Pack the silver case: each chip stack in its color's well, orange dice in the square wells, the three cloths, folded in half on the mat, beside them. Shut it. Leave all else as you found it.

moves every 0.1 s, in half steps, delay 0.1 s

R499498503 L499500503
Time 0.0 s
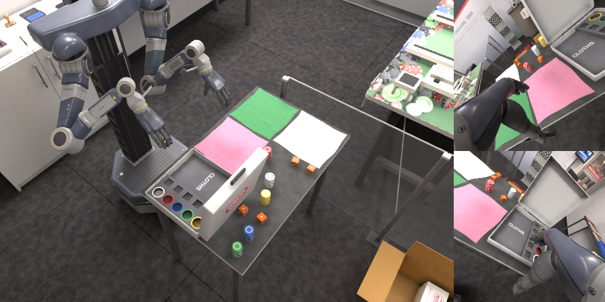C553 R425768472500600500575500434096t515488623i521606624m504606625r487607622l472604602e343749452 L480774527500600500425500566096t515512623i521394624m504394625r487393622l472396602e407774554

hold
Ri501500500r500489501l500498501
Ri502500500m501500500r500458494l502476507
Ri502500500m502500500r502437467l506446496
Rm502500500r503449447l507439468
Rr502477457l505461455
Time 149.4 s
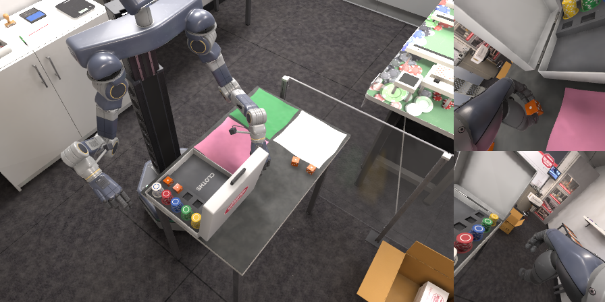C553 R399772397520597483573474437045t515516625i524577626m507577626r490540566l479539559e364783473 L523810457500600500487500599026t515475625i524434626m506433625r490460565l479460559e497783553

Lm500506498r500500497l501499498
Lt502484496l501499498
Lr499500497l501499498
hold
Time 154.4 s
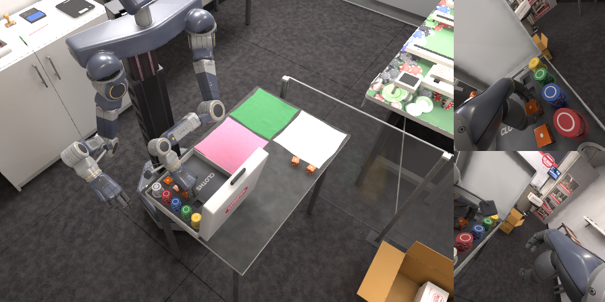C553 R399772397520597483573474437045t515516625i524577626m507577626r490540566l479539559e364783474 L452803424501600501420500561025t516474625i524434625m506433625r490458556l478458551e477766502

L502504504
hold
L499500503
hold
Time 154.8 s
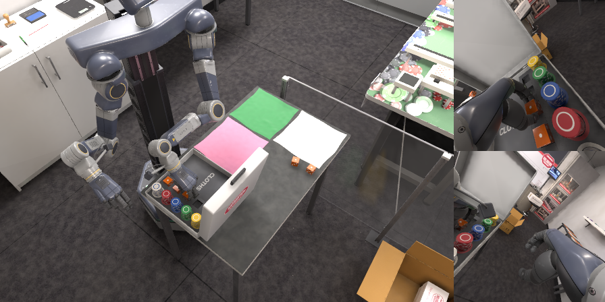C553 R399772397520597483573474437045t515516625i524577626m507577626r490540566l479539559e364783474 L452804425501600501420500561025t516474625i524434625m506433625r490458556l478458551e477766503

hold
L501498502
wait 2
L501502502
L501504502
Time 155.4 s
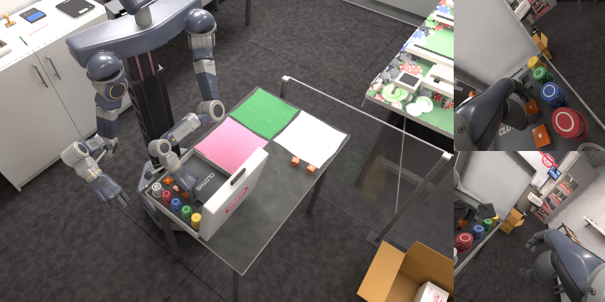C553 R399772397520597483573474437045t515516625i524577626m507577626r490540566l479539559e364783474 L452804424501600501420500561025t516474625i524434625m506433625r490458556l478458551e476766503

L500504504
L500502504
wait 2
Lt501492498i499504499m500503499
Lt501500500i500501500m500501500
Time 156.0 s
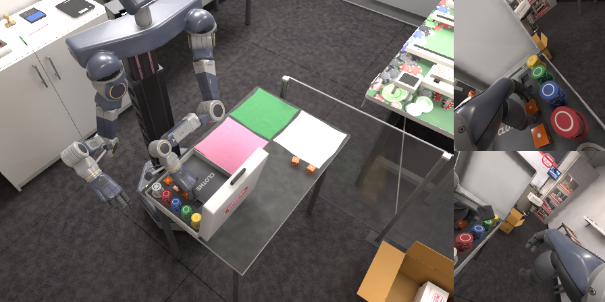C553 R399772397520597483573474437045t515516625i524577626m507577626r490540566l479539559e364783474 L452805425501600501420500561025t516474625i524434625m506433625r490458556l478458551e476766503

Lt500502500i500499500m500498500
Lt500502500i500497500m500497500
Lt500503500i500496500m500496500
Lt500505500i500493500m500494500r500501502l500501501
